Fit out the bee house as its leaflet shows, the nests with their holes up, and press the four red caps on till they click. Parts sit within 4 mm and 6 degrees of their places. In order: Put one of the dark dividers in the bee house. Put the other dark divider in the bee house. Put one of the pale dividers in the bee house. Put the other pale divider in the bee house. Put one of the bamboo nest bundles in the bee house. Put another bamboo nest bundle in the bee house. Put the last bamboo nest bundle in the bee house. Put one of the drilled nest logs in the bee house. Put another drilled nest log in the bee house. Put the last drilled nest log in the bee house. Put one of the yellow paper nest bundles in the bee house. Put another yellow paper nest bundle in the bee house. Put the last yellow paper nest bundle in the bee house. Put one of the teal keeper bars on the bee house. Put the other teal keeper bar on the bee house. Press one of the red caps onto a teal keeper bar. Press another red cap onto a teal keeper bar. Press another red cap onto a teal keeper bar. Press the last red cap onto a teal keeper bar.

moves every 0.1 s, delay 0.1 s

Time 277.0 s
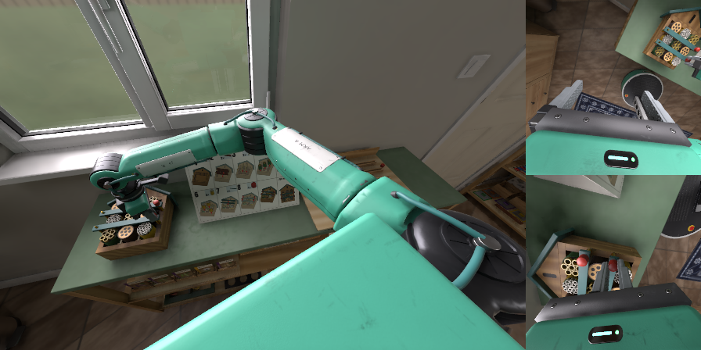C548 R408633322500600499557499418016e498566347 L336557266501600500588500548110e360509176 E472548

hold
hold
R502498500
hold
hold
hold
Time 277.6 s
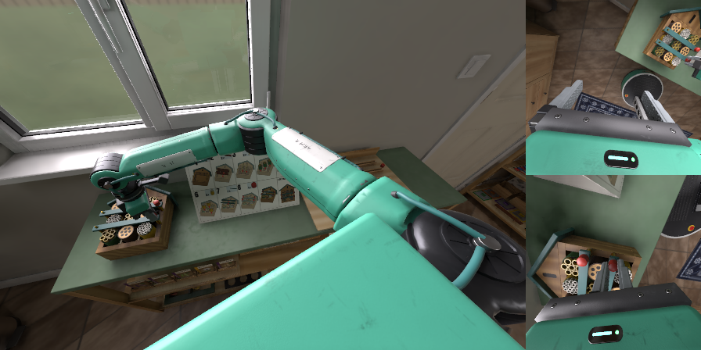C548 R409633322500600499557499418016e498566347 L336557266501600500588500548110e360509176 E472548

hold
R502498500501500500512
hold
R502498499500500500500
hold
R502495500
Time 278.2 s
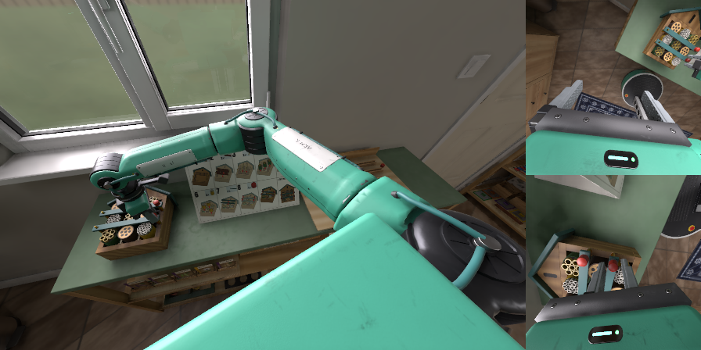C548 R409633322500600499557499418028e498566347 L336556266501600500588500548110e360509176 E472548

R504486501
R513477504
R526470508500501500500
R537469512
R545473515500501500500
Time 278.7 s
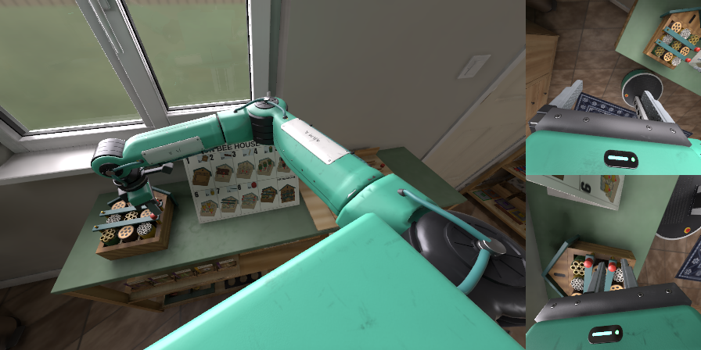C548 R416622324500600500556500417028e504561351 L336557266501600500588499548110e360509176 E472548

R549479517
R551484518500501500500
R552487518500501500506
R552490518499501499500
R553492518499501499500
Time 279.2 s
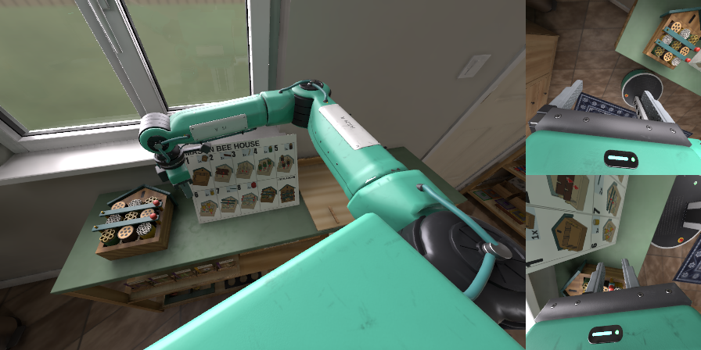C548 R443613334499600500555500416034e530554361 L336557266501600500588499548110e360509176 E472548

R553493518500502499500
R553495518
R553496518e553496499
R554496518500501500500
R553497518
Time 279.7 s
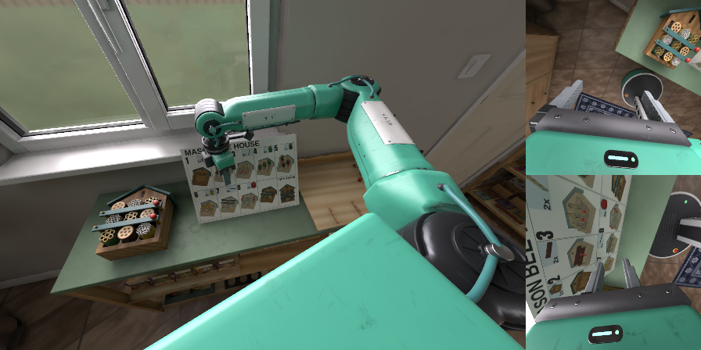C548 R471610344500600500553500415034e560553363 L335557266501600500588499548110e359510176 E472548

R553498519500501499500
R553499519500502499500
R552499518
R553499518e550499479
R553499518500501499500
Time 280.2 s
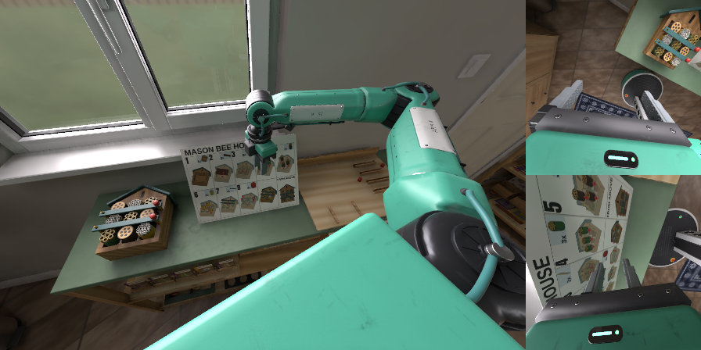C548 R500609355500600500551500414034e591554355 L335557266501600500588499548110e359510176 E472548

R553499518500502500500
R552499518
R552499518500501499500
R552500518
R552500518500501500500
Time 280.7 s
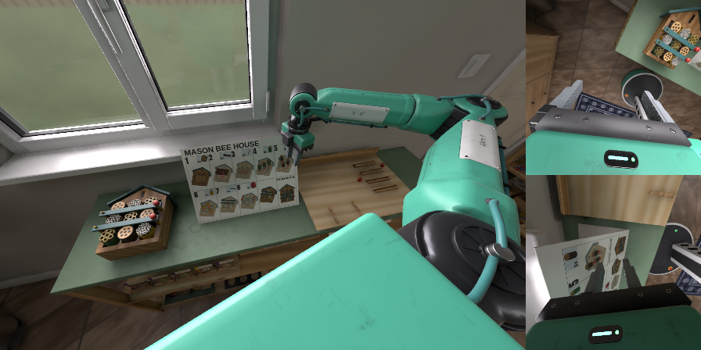C548 R529609365500600500549500413034e616555340 L335556266501600500588500548110e359510176 E472548

R552499517500502500500
R553499517
R552499518500501499500
R552500518
R552500518500502500500
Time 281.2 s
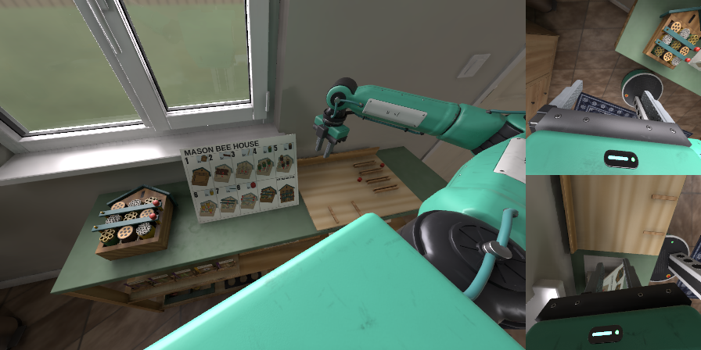C548 R557609376500600499547499412034e632557323 L335556266501600500588500548110e359510176 E472548

R552501518
R552501518501501499500
R552502517501501499500
R552503517
R552504518500501500500
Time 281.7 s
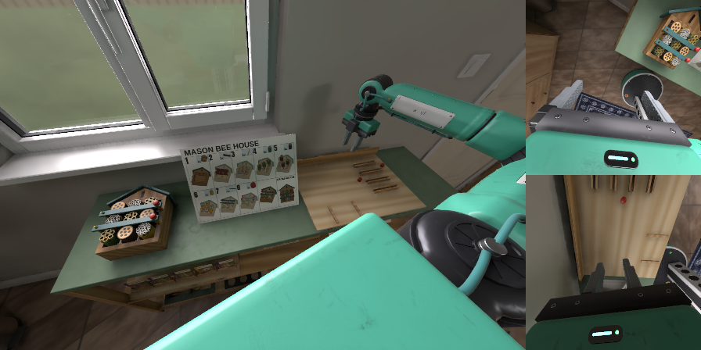C548 R586610386500600499545500411034e640558311 L335556266501600500588500548110e359509176 E472548

R551506518500502499500e503502494
R551508517e502504496 Le499501502
R550510517501501500500
R550511518501501500500
R549515516500501499500
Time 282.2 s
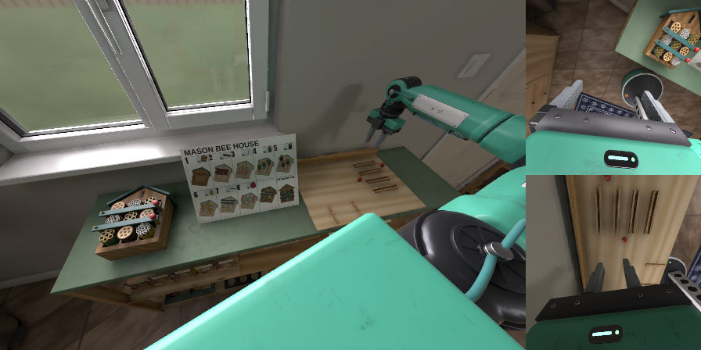C548 R615615396499600499543500410034e642558307 L335556266500600500588500548110e358510176 E472548

R547517516501501499500
R546521516501501499500
R544526515
R540531514500501500500
R535536513
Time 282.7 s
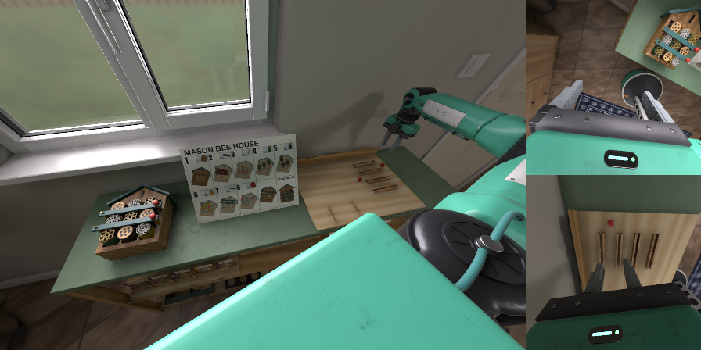C548 R641628405499600499541499409034e639558312 L335556266501600500588500548110e358510176 E472548

R528542510501501499500
R520546507
R512540504e484508522
R505529502e487507516
R502516501
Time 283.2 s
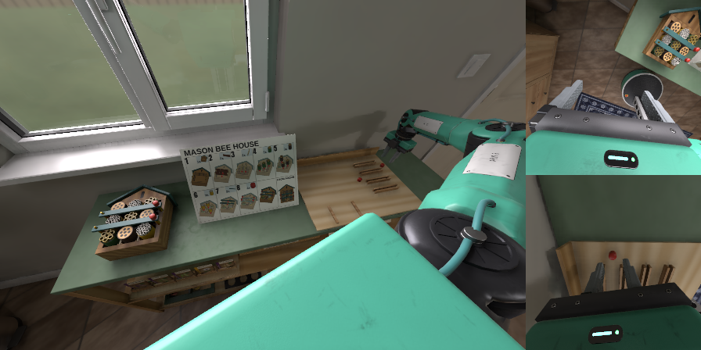C548 R653651409500600499540499408034e631563324 L335557266500600500588500548110e358510176 E472548

hold
hold
R499499499
hold
R499502499
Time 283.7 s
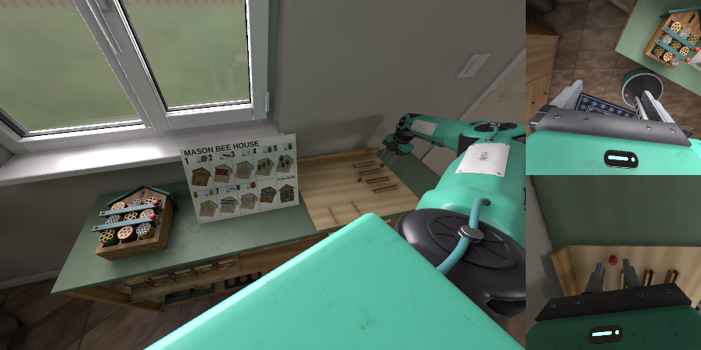C548 R653653410500600500540500408034e629564327 L335556266500600500588500548110e358510176 E472548

R498507499
R498511499
R499512499501501500500
R500510499
R499506499
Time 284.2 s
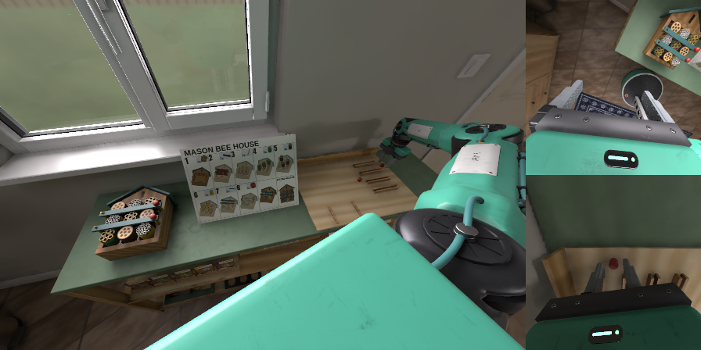C548 R653659410500600500539500408034e628566328 L335557266501600500588500548110e358510176 E472548

R499503499
hold
hold
R500498499500500500466
hold
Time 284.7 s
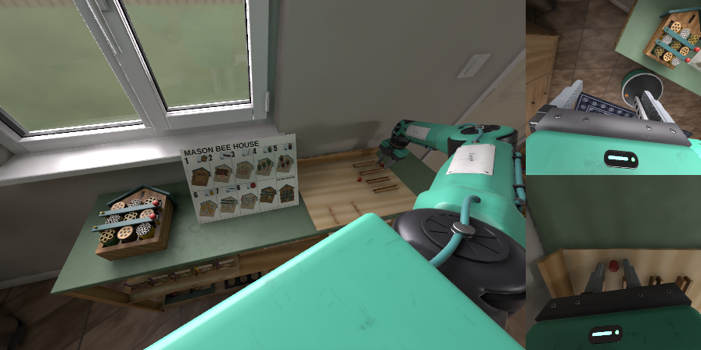C548 R653661410500600500539500408034e627567329 L335556266500600500588500548110e358510176 E472548

hold
hold
R500497499
R499490498
R498481498
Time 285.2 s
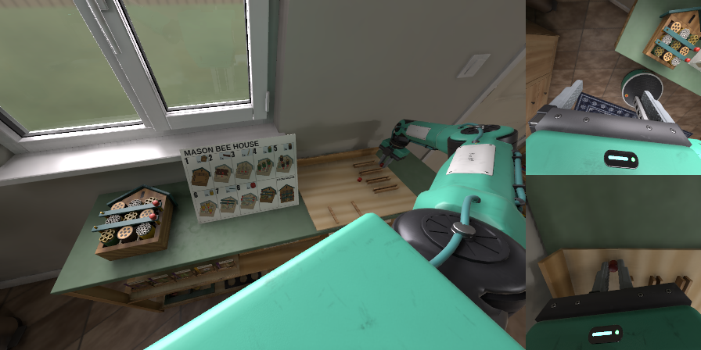C548 R653660410500600500539500408016e627567329 L335556266500600500588500548110e358510176 E472548

R497467498
R497454498
R494448496
R489448495
R485449495
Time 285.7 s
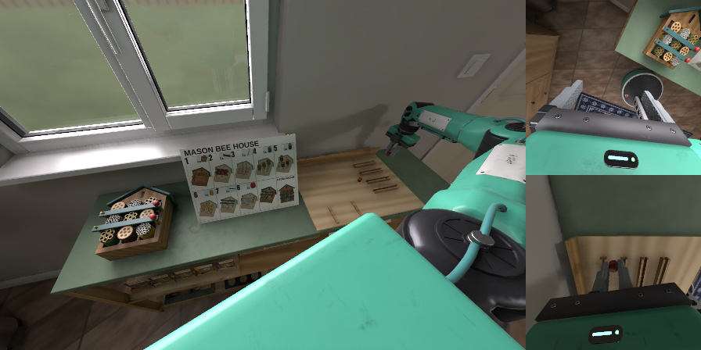C548 R650638409500600501539500408016e634561321 L335556266500600500588500548110e358510176 E472548

R482450494499499500500
R477452492
R472455491
R467458489
R463463488500499501500
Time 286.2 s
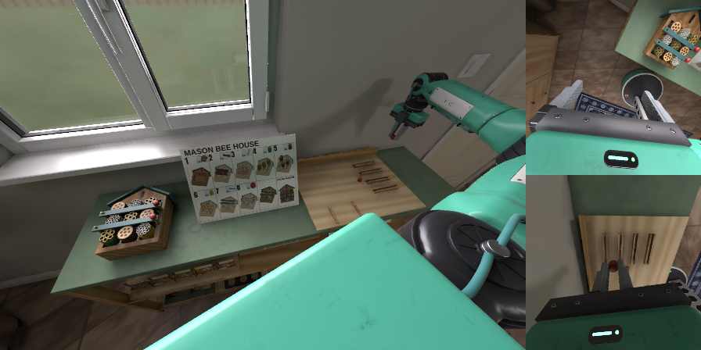C548 R638612406501600500540500408016e639558312 L335556266500600500588500548110e358510176 E472548

R459468487
R455473485499499500500
R452478485499498500500
R450483485
R448487484
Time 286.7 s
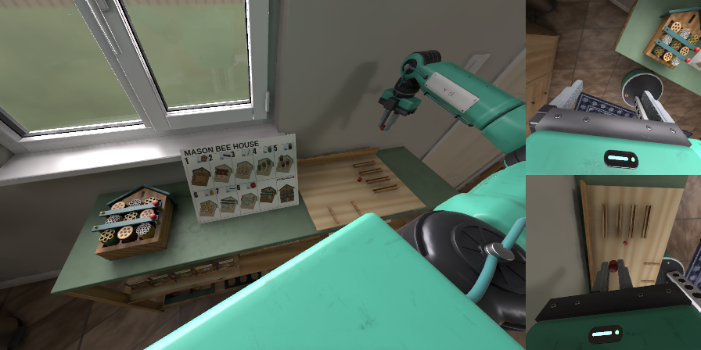C548 R615597399501600501542500409016e641557310 L335557266500600500588500548110e358510176 E472548

R448491484499499501500
R449494484499498501500
R447496484
R447498484500499501500
R448500483500499501500
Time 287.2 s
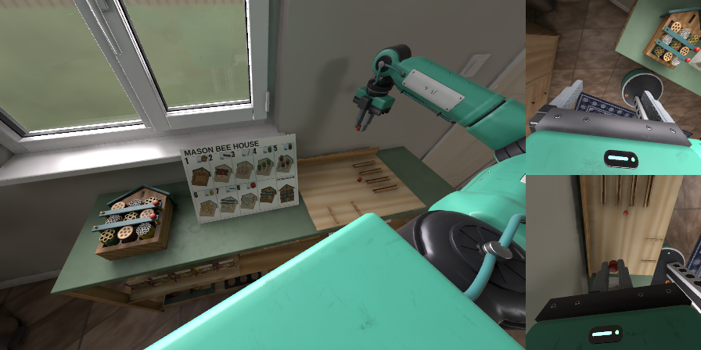C548 R586593390501600500544500410016e638557314 L335557266500600500588500548110e358510176 E472548

R449500483
R449500484499499501500e485494521 Le500499502
R448499484500498500500
R447498483500498500500
R449500483
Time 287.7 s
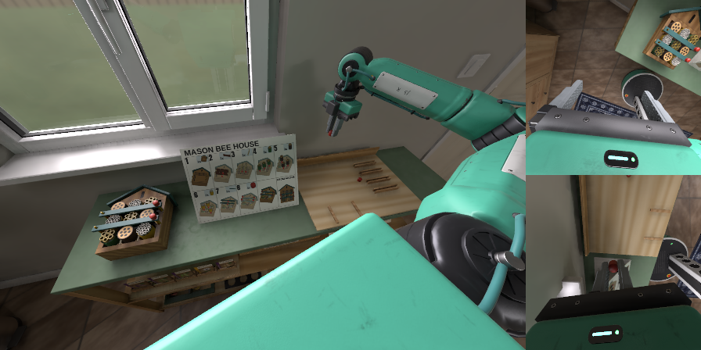C548 R558593382501600501546500411016e631555324 L335556266500600500588500548110e358510176 E472548

R450499484500499501500
R450499484e474492526
R454500485500499501500
R466499489
R478499492
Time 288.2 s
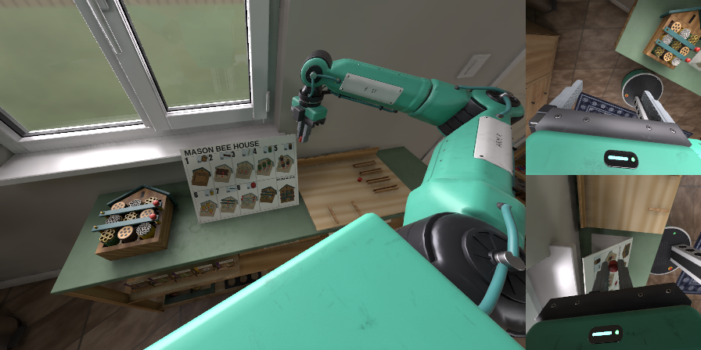C548 R532593374501600500547500412016e619551338 L335557266501600500588500548110e359510176 E472548

R490499496
R498499498500499500500
hold
hold
hold
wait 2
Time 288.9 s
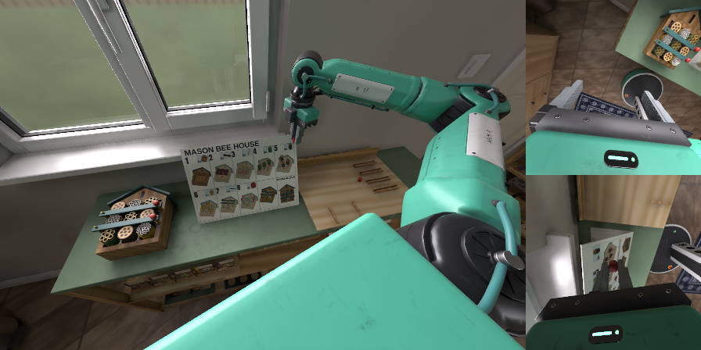C548 R527593372500600500548500412016e614551341 L335557266501600500588500548110e359510176 E472548

R501500499
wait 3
B501504500
B504515500
B508530500
B512542501
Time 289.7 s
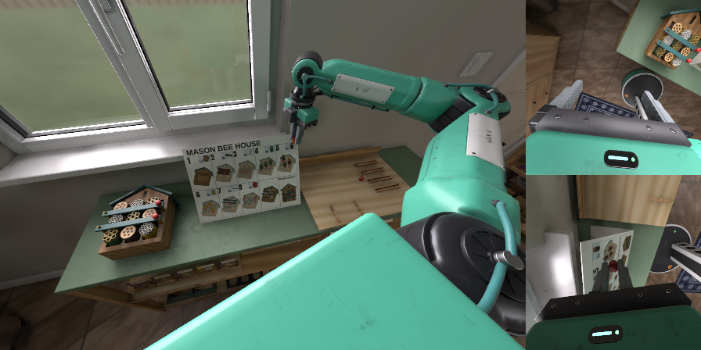C548 R527594372500600500548500412016e614551341 L335555266500600500588500548110e358510176 E472548

B514548501
B514548501
B512543500
B508530500
B504515500
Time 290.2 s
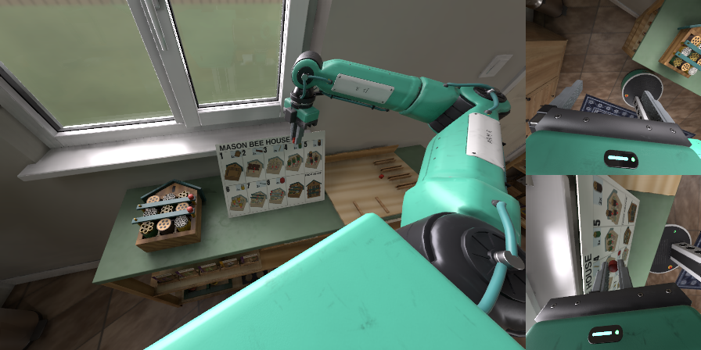C548 R528593372501600500548500412016e618551342 L336557266501600500588499548110e362510177 E472548

hold
hold
hold
R497499498500500500500
R497498498
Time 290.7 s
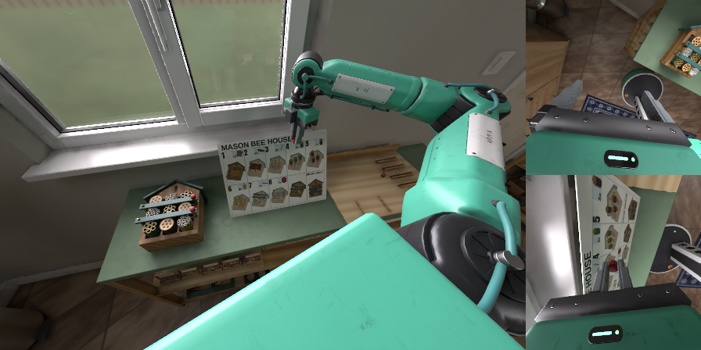C548 R527593372500600500548500412016e614551341 L335556266500600500588500548110e358510176 E472548

hold
hold
hold
hold
R493499497
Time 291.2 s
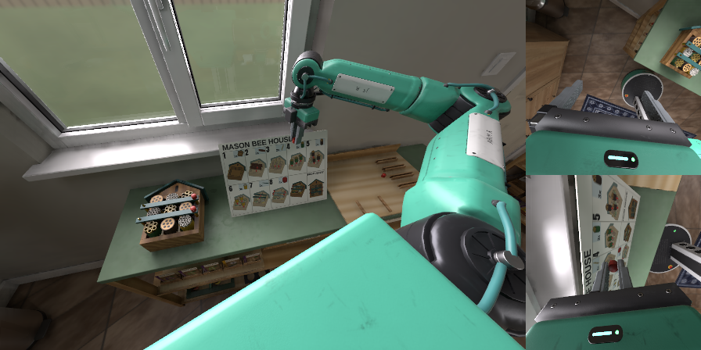C548 R527593372500600500548500412016e614551341 L335556266501600500588500548110e359510176 E472548

R483499494
R469499490500499500500
R458500486
R452500484500499500500
R450499484e457491522
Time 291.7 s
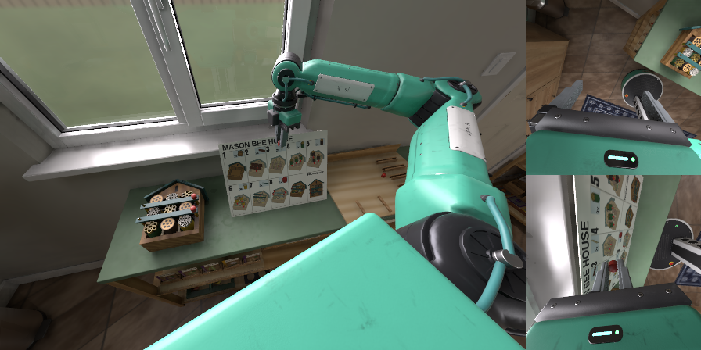C548 R512593368500600500549500413016e605550348 L335557266501600500588500548110e359510176 E472548

R450499484500499501500
R450499484500498501500
R450499484
R451499484
R451499484500499501500
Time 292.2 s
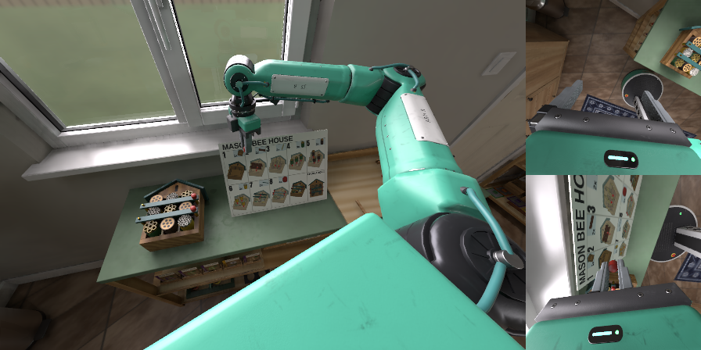C548 R484593359500600500551500414016e579546359 L335556266501600500588500548110e359510176 E472548

R450499484
R451499485500499500500e447494504
R451499485501498500500
R451499484
R452500484500499501500
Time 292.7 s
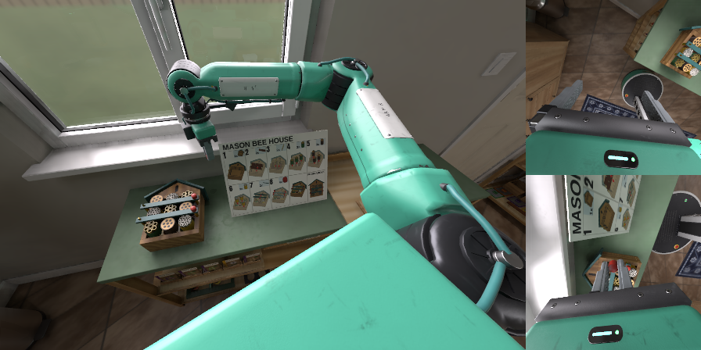C548 R455593351501600500553500415016e550543362 L335556266501600500588500548110e359510176 E472548

R452499485
R451499485500499501500
R451499485
R451500484501499501500
R451502484501498501500
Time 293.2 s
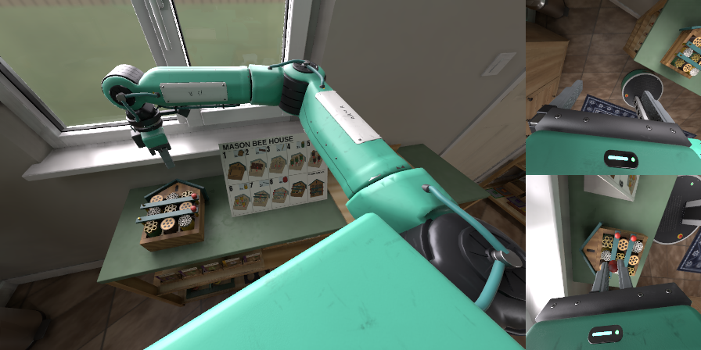C548 R427593342501600500554499416016e522543357 L335556266501600500588500548110e359510176 E472548

R452505485
R454512486500499501500
R457520487
R465530489500499501500
R473538492
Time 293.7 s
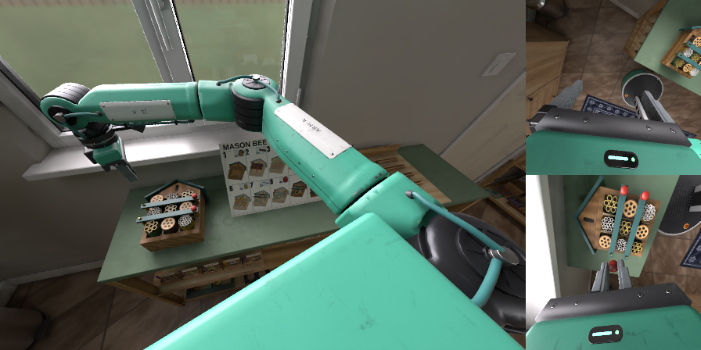C548 R401600334501600499556499417016e497547345 L336556266501600500588500548110e360510176 E472548

R485541496
R495540499
R500537500
R501532500
R502526500
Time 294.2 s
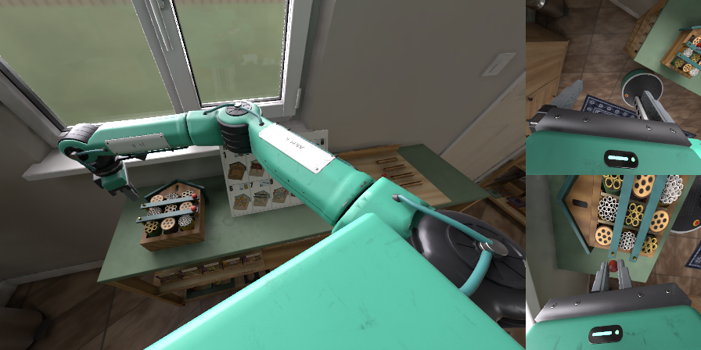C548 R395622333500600500556500417016e488559340 L336556266501600500588500548110e360510176 E472548

R502518499
R502509499
hold
hold
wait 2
R501499500
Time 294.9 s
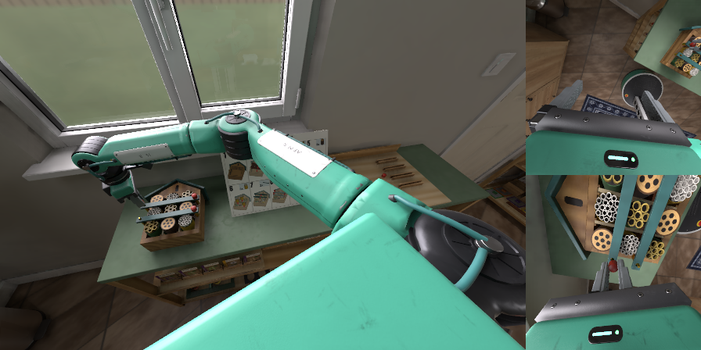C548 R395629333500600500556500417016e488563339 L336556266501600500588500548110e360510176 E472548

R501501501
R501502500
R502503500
R502504500
R502505500
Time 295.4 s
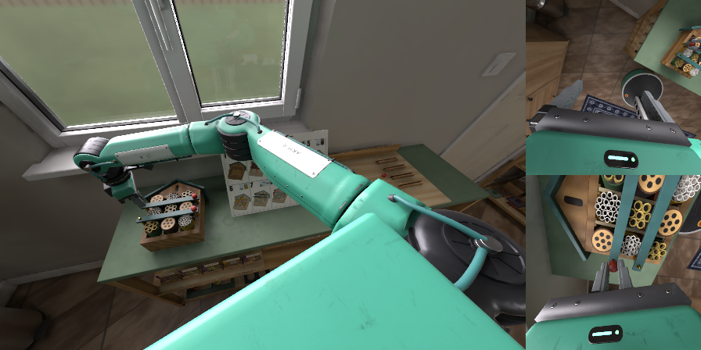C548 R395631333500600500556500417016e488564339 L336556266501600500588500548110e360510176 E472548

R501505499
R501504499
R501504500
R501505500
R501507500
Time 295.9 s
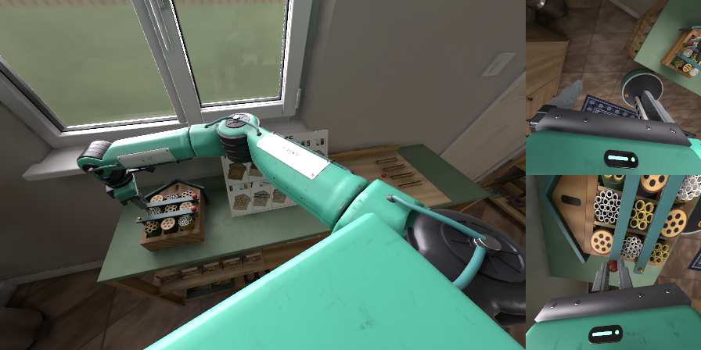C548 R395633333500600500556500417016e487566339 L336556266501600500588500548110e359510176 E472548

R501499500
hold
hold
hold
hold
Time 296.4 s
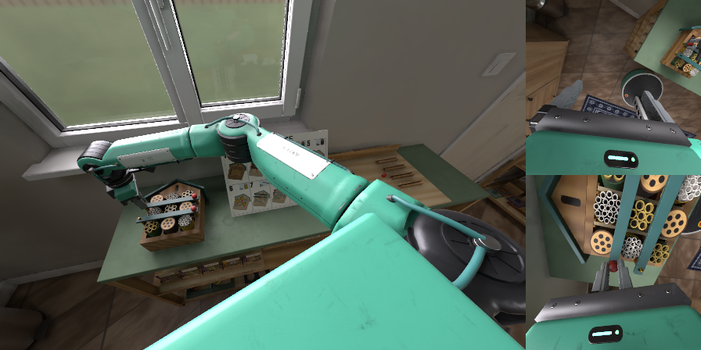C548 R395633333500600499556499417016e488566339 L336556266501600500588500548110e360510176 E472548

hold
hold
R501498499
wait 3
R500498499500499500512
hold
hold
R502499500
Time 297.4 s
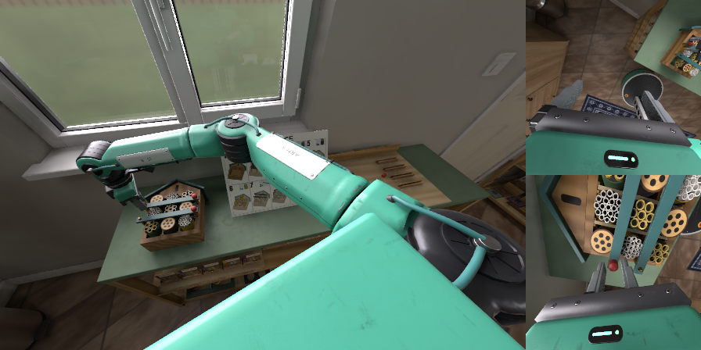C548 R395633333500600500557499418028e487565338 L336556266501600500588500548110e360510176 E472548

R503494500
R505486501
R511475502
R522466504500501500500
R534463508
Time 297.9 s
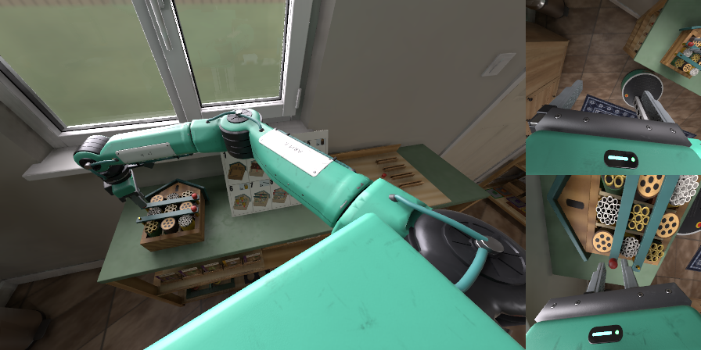C548 R397627333500600500557500418028e490562341 L336556266501600500588500548110e360510176 E472548

R544469510500501500500
R550476511
R552482511500501500500
R553487511499502500505
R555490512
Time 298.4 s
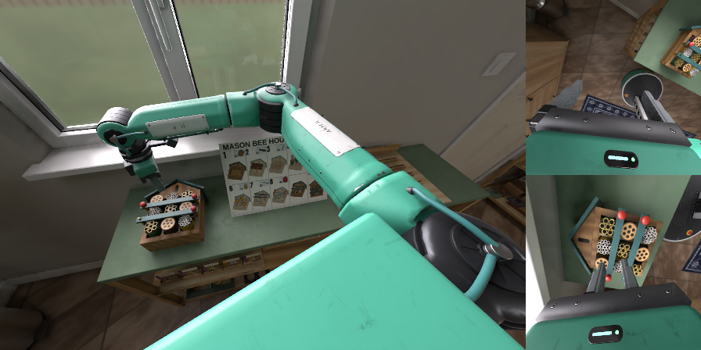C548 R419612339499600500555501417028e512553354 L336556266501600500588500548110e359510176 E472548

R555492513500501499500
R555494513500501499500
R556496512
R556497512499501499500
R556498512500502499500
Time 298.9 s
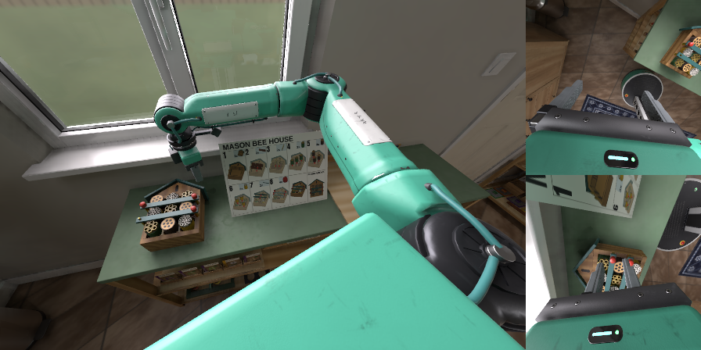C548 R449608346499600500554501416033e542551362 L335556266501600500588499548110e359510176 E472548

R556499512e553498499
R555500512e554499496
R556500513499501500500e555501492
R555500512499502500500
R556500512
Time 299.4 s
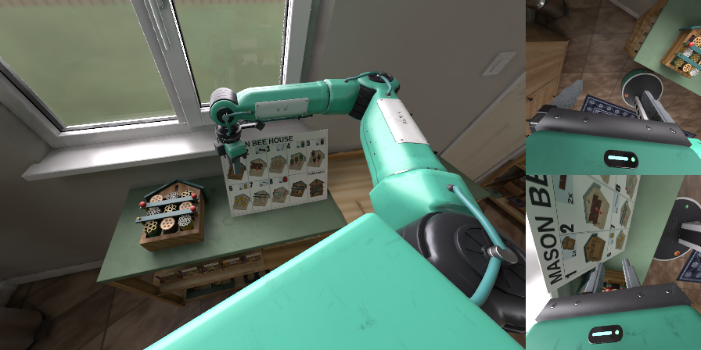C548 R479607353499600500552501414033e572550361 L335556266501600500588499548110e359510176 E472548

R555499513500501499500
R555500512
R554499512500501499500e548502477
R554499512500502499500e547502474
R554500512e543503472
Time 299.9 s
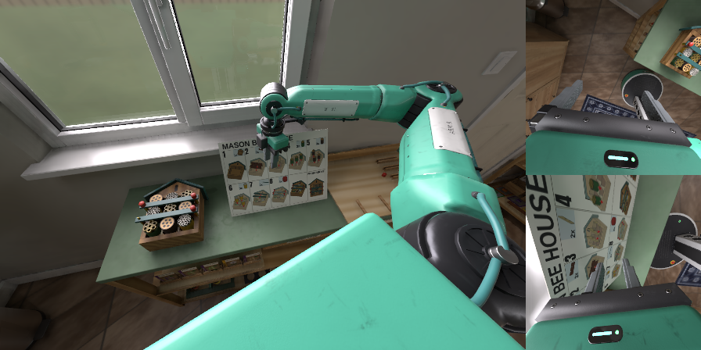C548 R509607360500600500550500413033e602552350 L335556266501600500588500548110e359510176 E472548

R554500512500501500500e541503469
R554499512500501500500
R555499512
R555500512500502499500
R554500512
